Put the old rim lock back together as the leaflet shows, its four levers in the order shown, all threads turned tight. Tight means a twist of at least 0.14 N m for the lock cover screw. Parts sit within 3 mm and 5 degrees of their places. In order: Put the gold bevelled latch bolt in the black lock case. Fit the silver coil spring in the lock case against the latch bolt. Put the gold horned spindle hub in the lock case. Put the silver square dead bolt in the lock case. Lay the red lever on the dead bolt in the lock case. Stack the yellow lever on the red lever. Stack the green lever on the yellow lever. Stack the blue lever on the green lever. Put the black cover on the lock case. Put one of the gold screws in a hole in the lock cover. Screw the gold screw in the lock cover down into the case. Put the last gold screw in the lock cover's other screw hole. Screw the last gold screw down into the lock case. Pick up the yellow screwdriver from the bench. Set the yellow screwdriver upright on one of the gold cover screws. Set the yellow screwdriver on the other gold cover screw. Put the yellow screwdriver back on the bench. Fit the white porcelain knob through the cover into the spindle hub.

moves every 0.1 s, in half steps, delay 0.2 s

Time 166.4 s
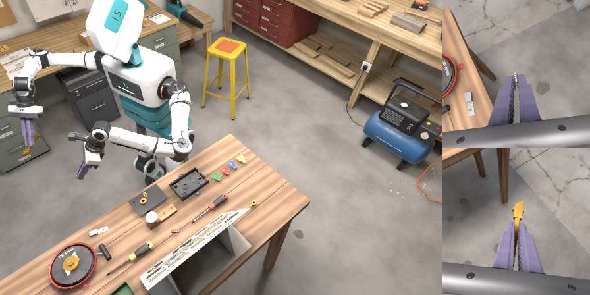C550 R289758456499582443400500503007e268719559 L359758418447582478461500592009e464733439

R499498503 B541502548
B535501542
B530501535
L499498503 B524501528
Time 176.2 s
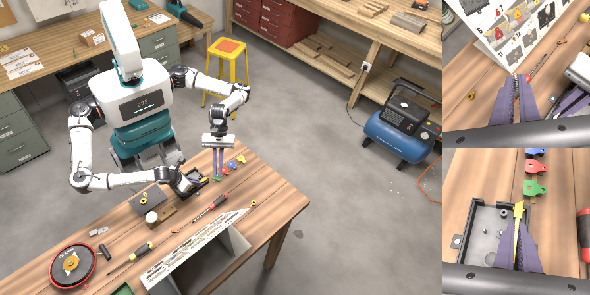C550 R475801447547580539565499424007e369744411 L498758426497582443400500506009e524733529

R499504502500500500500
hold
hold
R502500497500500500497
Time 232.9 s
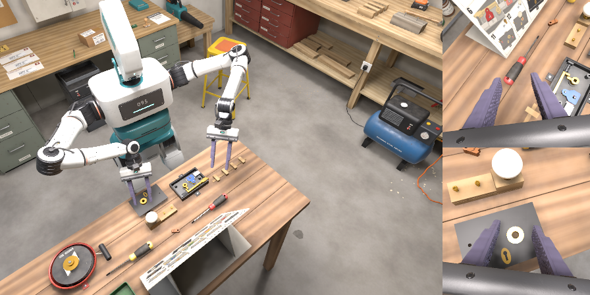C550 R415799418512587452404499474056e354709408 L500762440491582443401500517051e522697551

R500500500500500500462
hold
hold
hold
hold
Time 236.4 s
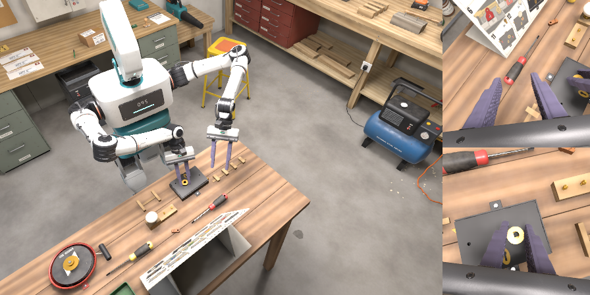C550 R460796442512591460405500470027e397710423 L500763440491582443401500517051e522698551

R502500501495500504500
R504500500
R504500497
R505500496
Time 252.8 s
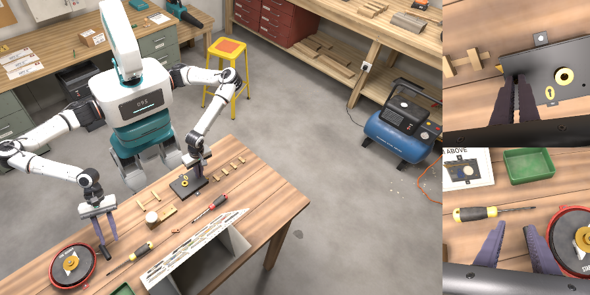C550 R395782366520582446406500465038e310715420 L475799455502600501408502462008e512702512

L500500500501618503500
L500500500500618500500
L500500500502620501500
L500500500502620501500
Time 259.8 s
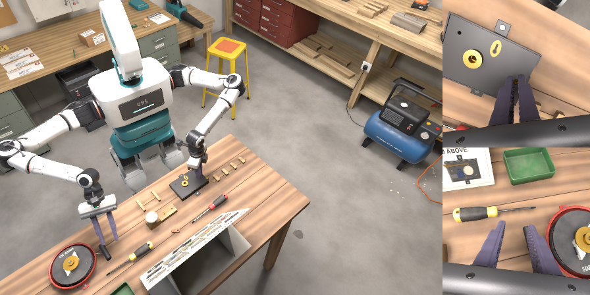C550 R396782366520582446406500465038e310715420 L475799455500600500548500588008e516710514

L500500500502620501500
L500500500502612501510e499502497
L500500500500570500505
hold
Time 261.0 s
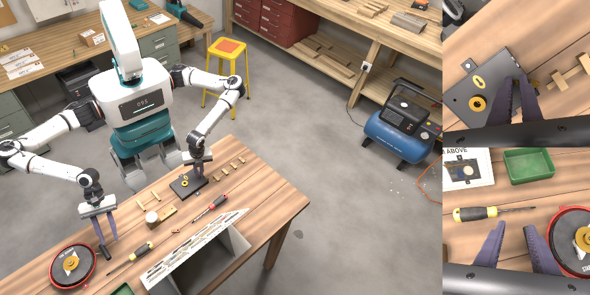C550 R395782366520582446406500465038e310715420 L475799455500600501590499543013e516712514

L500500500498380499500
L500500500500382500500
L500500500500382500500
L500500500498380499500e495486497
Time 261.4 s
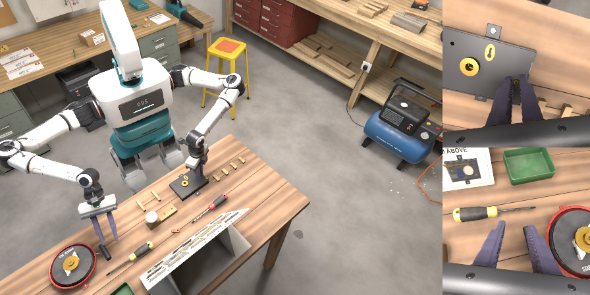C550 R395782366520582446406500465038e310715420 L475799455501600501512499599013e515710514

L500500500498380499500
L500498500498380499500
L500500500498380499500e493486496
L500500500500382500500
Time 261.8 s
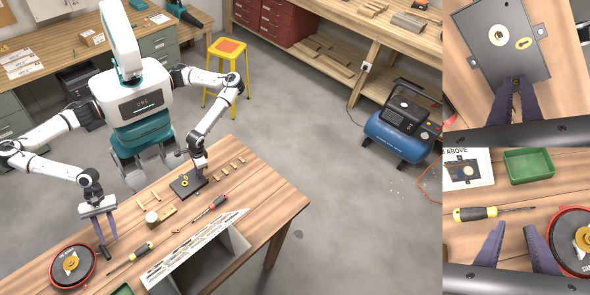C550 R395782366520582446406500465038e310714420 L475799455501600500438500578013e515707514

L500500500500382500500
L500500500498380499500e490482494
L500500500499380497500
L500498500499382497500
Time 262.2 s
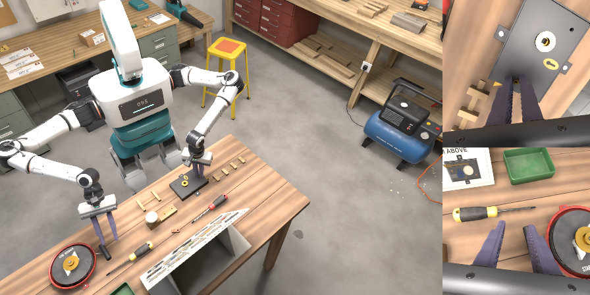C550 R396782366520582446406500465038e310715420 L475799455501600501400501501013e513704513

L500500500498382499500
L500500500498380499500
L500500500498380499500e487478495
L500500500498382499500
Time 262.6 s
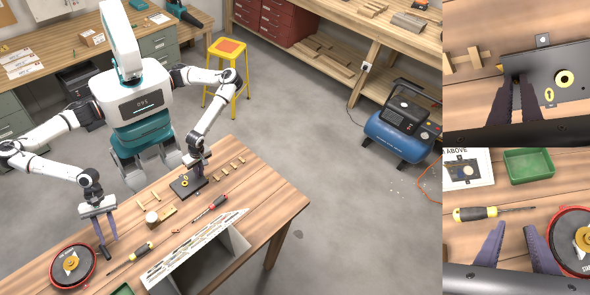C550 R396782366520582446406500465038e310715420 L476799455501600501437502422013e511701512

L499500502500382500500
L499500502500380500500
L501500498499380497500
L500500500499390497487e481472494
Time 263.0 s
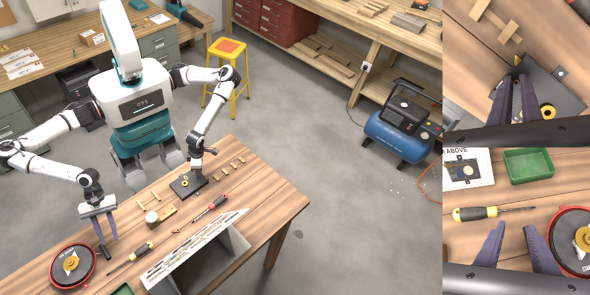C550 R396782366520582446406500465038e310715420 L475799455501600501521501402013e509696511

L500498500500430500500
hold
L500500500500496500500
hold
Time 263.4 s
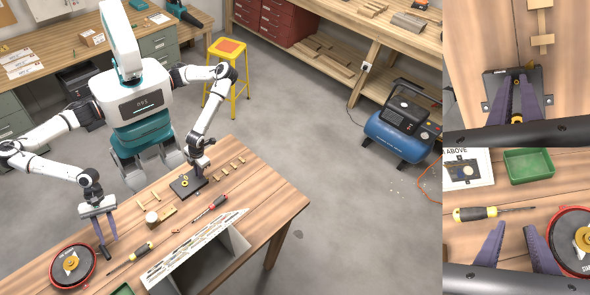C550 R395782366520582446406500465038e310715420 L475799455501600502568501427013e506693510

hold
hold
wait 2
L500502500500550500500
L500502500502600501500
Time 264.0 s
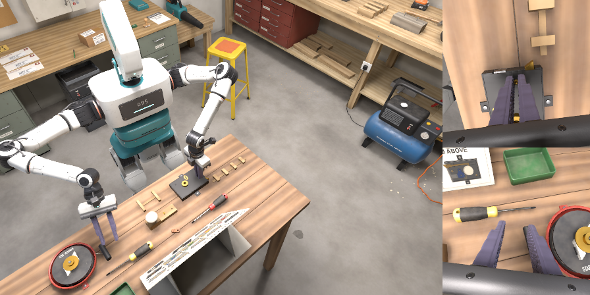C550 R396782366520582446406500465038e310715420 L476799455501600501568500427008e506692510

L500502500501618503500
L500502500501620503500
L500500500502620501500
L499500502502620501500e510516503
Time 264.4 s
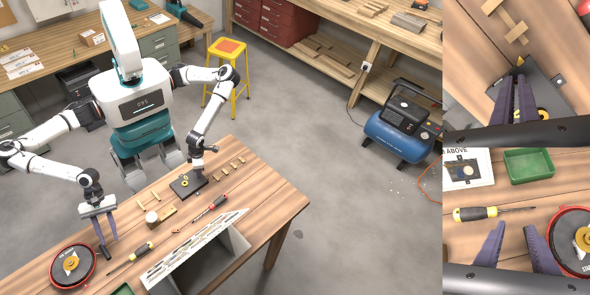C550 R396782366520582446406500465038e310715420 L476799455501600501483501401008e509698512

L499500502502620501500
L499500502502620501500
L499500502502618501500
L499500502503618504500
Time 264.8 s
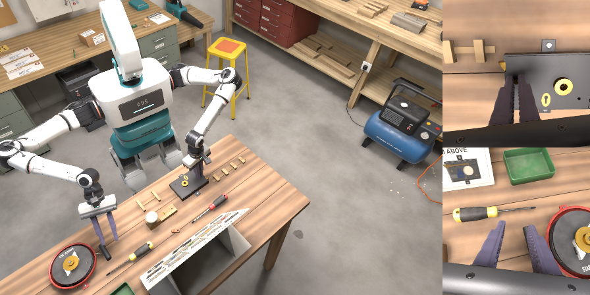C550 R395782366520582446406500465038e310715420 L475799455502600501418502443008e512702512

L499500502503620502500e507514504
L500500500502620501500
L500500500502620501500
L500500500502620501500e507512504
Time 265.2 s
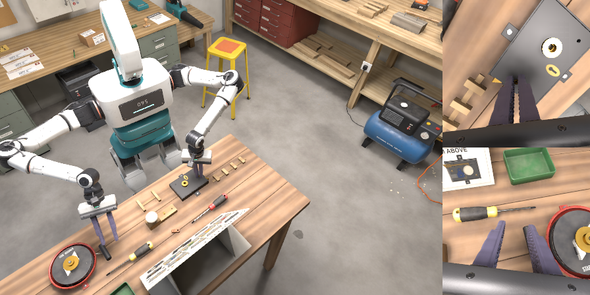C550 R395782366520582446406500465038e310715420 L475799455502600501408501538008e513705513

L500500500501620503500
L500500500502618501500
L502500501502618501500e503510502
L500500500502620501500
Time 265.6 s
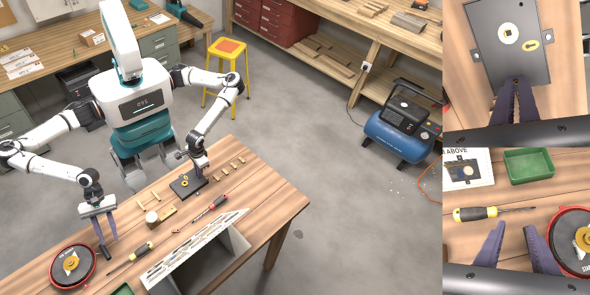C550 R395782366520582446406500465038e310715420 L475799455501600500462500592008e515708514

L500500500502620501500
L500500500502620501500e501508498
L500500500502620501500
L500500500502620501500
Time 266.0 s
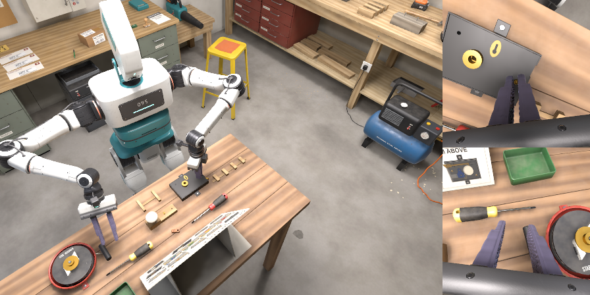C550 R396782366520582446406500465038e310715420 L475799455501600501548499588008e516711514

L500500500502620501500
L500500500502610501510e502506501
L500500500500570500505
L500500500500526500500
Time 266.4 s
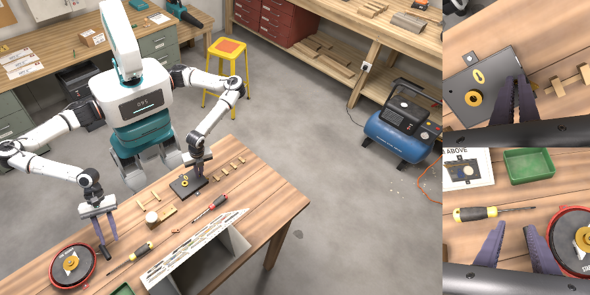C550 R396782366520582446406500465038e310715420 L475799455501600501598499519008e516713514

hold
hold
hold
L500500500500492500500
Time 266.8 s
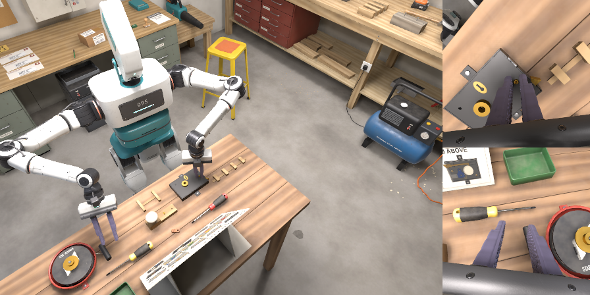C550 R395782366520582446406500465038e310715420 L475799455501600501600499508013e516713514

L500500500500450500500
L500500500498406499500
L500500500498384499500e497488498
L500500500498380499500
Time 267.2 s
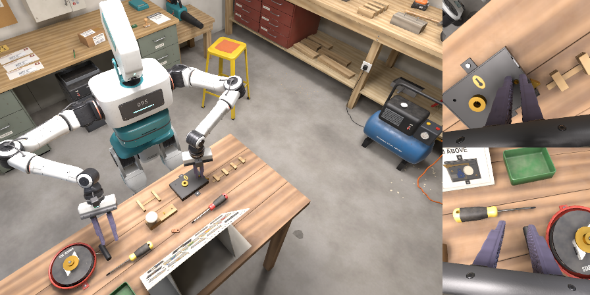C550 R396782366520582446406500465038e310715420 L475799455501600501590499543013e516713514

L500500500498380499500
L500500500500382500500e495486497
L500500500500382500500
L500500500498380499500
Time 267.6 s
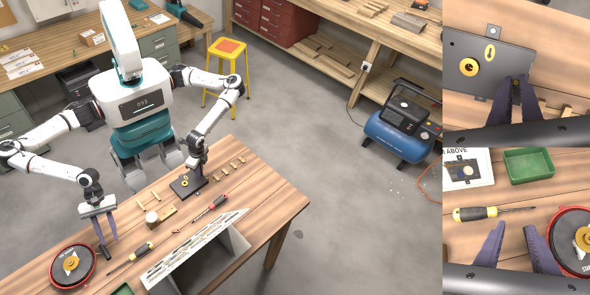C550 R396782366520582446406500465038e310715420 L476799455501600501512499599013e515710514

L500500500498380499500
L500500500498382499500
L500500500498382499500e493484496
L500500500498380499500
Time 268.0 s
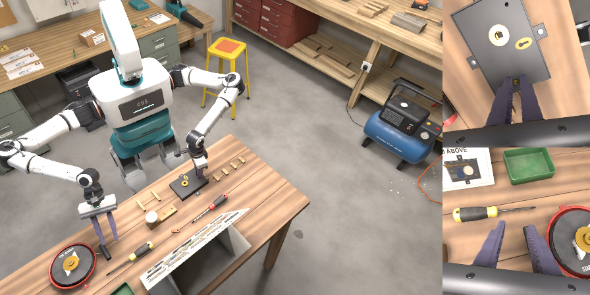C550 R396782366520582446406500465038e310715420 L475799455501600500438500579013e515708514

L500500500500380500500
L500500500500380500500e491484495
L500500500499380497500
L500498500499382497500
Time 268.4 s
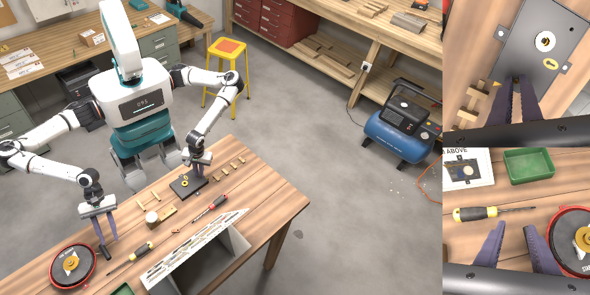C550 R396782366520582446406500465038e310715420 L475799455501600501401501489013e513704513

L500500500498382499500
L500500500498380499500e490480497
L500500500498380499500
L500500500498382499500
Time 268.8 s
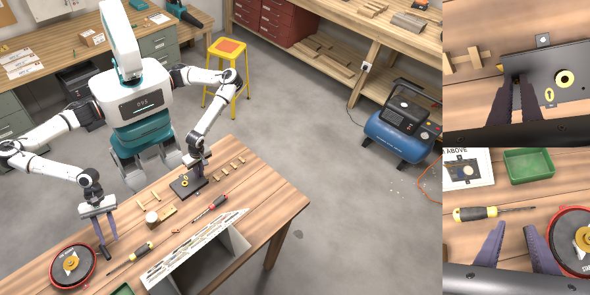C550 R396782366520582446406500465038e310715420 L475799455501600501437502422013e511701512

L500500500500382500500
L500500500500380500500e483476493
L500500500499380497500
L500498500499390497487
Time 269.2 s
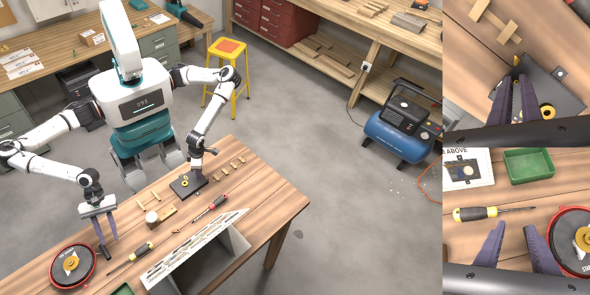C550 R396782366520582446406500465038e310715420 L476799455501600501532501405013e509696511

L500500500500430500500
L500500500
hold
hold
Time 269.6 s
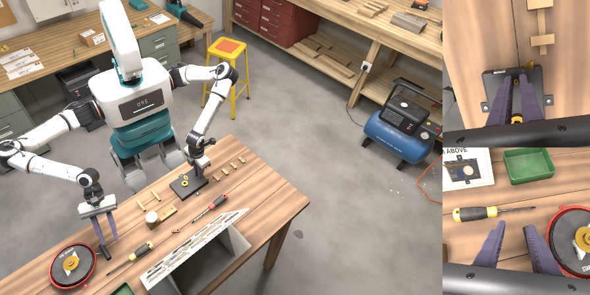C550 R396782366520582446406500465038e310715420 L475799455501600502568501427008e506693510

hold
L500500500500508500500
L500500500500550500500
L500500500500594500500
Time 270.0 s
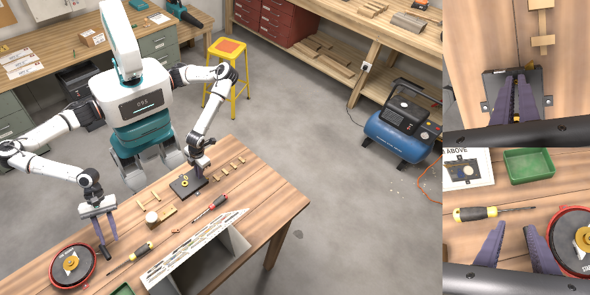C550 R396782366520582446406500465038e310715420 L475799455501600502566501425008e506693510

L500500500502614501500
L500500500502618501500
L500500500501618503500
L500500500501618503500e510516506
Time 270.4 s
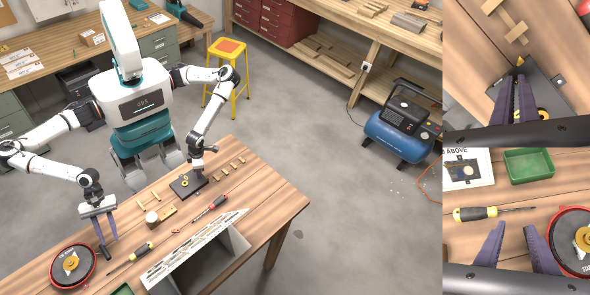C550 R396782366520582446406500465038e310715420 L476799455502600501495502400008e510698511

L499500502502620501500
L499500502502620501500
L499500502502618501500
L499500502502618501500
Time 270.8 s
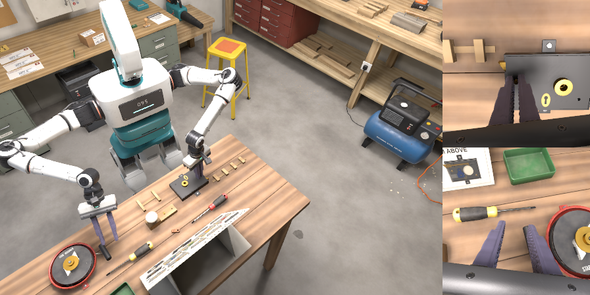C550 R395782366520582446406500465038e310715420 L475799455502600501413502451008e512702512

L499500502502618501500e507512504
L499500502502618501500
L500500500503620502500
L502500501503620502500
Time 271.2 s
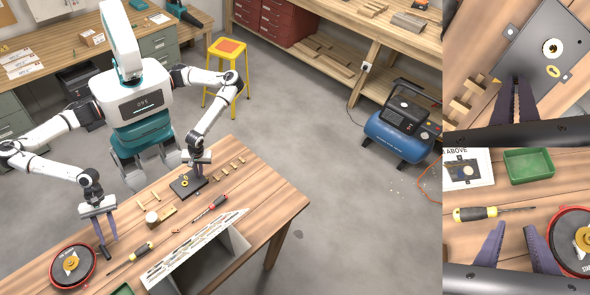C550 R395782366520582446406500465038e310715420 L475799455502600500403502526008e514705513

L502500501501618503500e506508506
L502500501501618503500
L500500500502618501500
L500500500502620501500
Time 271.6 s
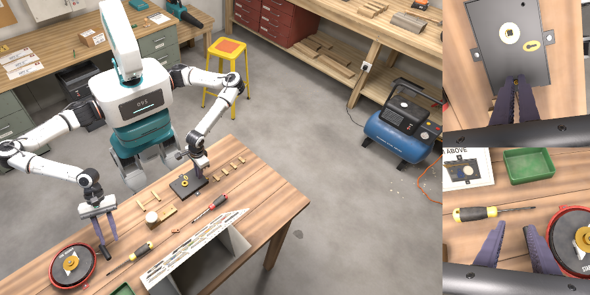C550 R395782366520582446406500465038e310715420 L475799455500600500460500592008e515708514

L500500500500620500500
L500500500500618500500e502506501
L500498500502618501500
L500498500502620501500
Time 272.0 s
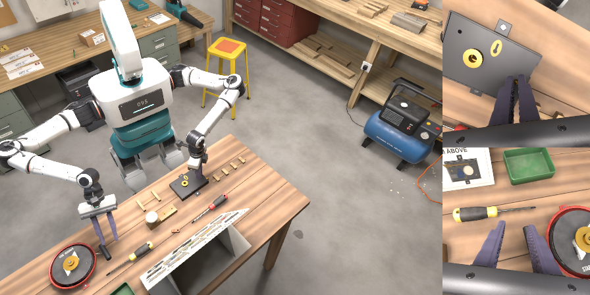C550 R396782366520582446406500465038e310715420 L475799455501600500546500589008e516711514

L500498500502620501500e502506501
L500498500502618501500
L500498500502618501500
L500498500500610500510
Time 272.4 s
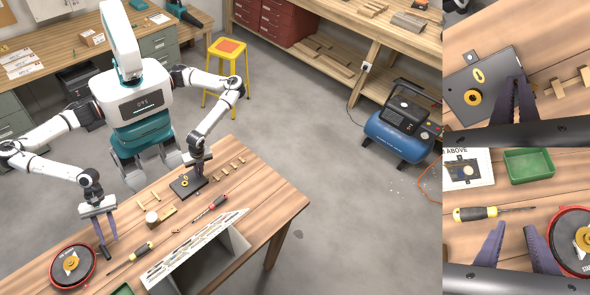C550 R395782366520582446406500465038e310715420 L475799455501600502600499509008e516713514

L500498500500570500505e500498500
L500498500500526500500
hold
hold
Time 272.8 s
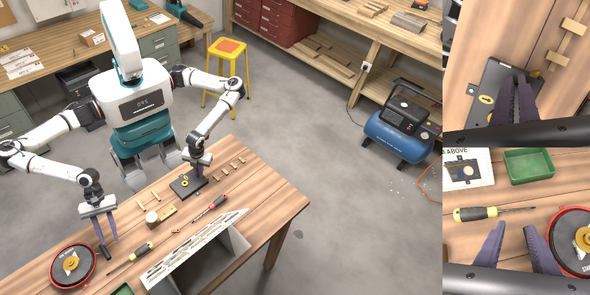C550 R396782366520582446406500465038e310715420 L475799455501600501594499467013e516714514

hold
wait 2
L500502500500450500500
L500502500500400500500
L500502500498384499500
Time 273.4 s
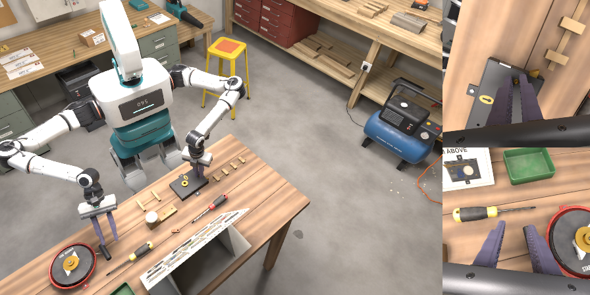C550 R395782366520582446406500465038e310715420 L475799455501600501598499481013e516714514

L500502500498382499500e499488502
L500500500498382499500
L500500500498382499500
L500500500498382499500e497490498
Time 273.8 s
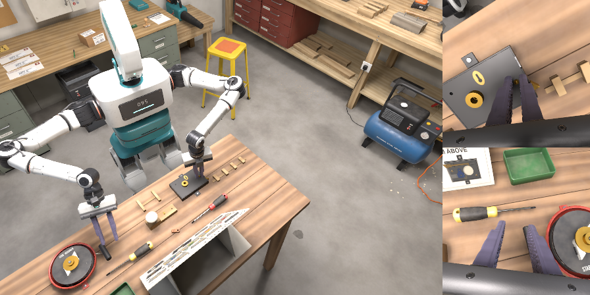C550 R395782366520582446406500465038e310715420 L475799455501600501577499564013e516712514

L500500500500380500500
L500500500500380500500
L500500500498382499500e495486497
L500500500498382499500
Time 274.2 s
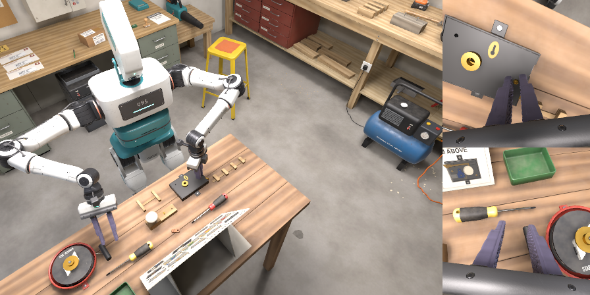C550 R395782366520582446406500465038e310715420 L475799455501600501509499600013e515710514

L500500500498382499500
L500500500498382499500e493486496
L500500500498382499500
L500500500498380499500
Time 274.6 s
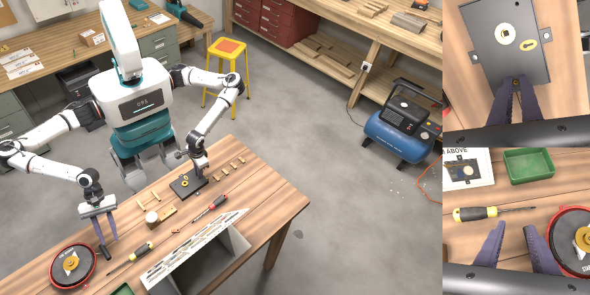C550 R396782366520582446406500465038e310715420 L475799455501600500421501562013e514707514

L500500500498380499500e491484495
L500500500500382500500
L500500500500382500500
L501500498499382497500
